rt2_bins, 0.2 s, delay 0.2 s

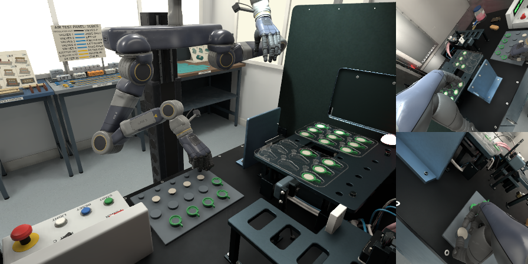R 362 -125 817, 0 0 -100, 97 23 0, 10, tips 17 29 106, 18 64 108, 7 43 71, -10 40 63, -21 40 57. L 310 211 1175, 0 0 -100, -89 47 0, 96, tips 15 12 123, 21 -106 124, 4 -106 125, -13 -107 122, -28 -104 102. Base. Camera 937 -563 1323, -72 54 -44, 60 80 0

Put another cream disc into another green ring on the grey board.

0 154 129 129 128 128 137 255 128 128 128 128 128 128 128 128 127 128 128 127 128 128 128 128 128 128 128 128 128 0 128 128 128 128 128 128 128 128 128 128 128 128 128 128 128 128 128 128
